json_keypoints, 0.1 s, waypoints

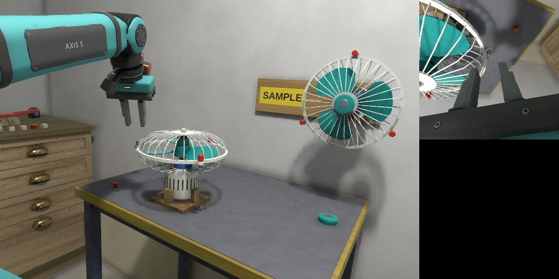R 275 96 1073, 33 20 -92, -54 84 -1, 29. Camera -216 -491 1185, 80 56 -20, 58 -81 6
{"arm": {"points": [235.8, 71.5, 1184.1, 288.2, 75.6, 1073.5, 261.8, 116.4, 1073.2]}}

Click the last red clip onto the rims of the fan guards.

{"arm": {"points": [217.8, 119.2, 1152.1, 273.8, 120.6, 1043.2, 251.5, 163.8, 1043.2]}}
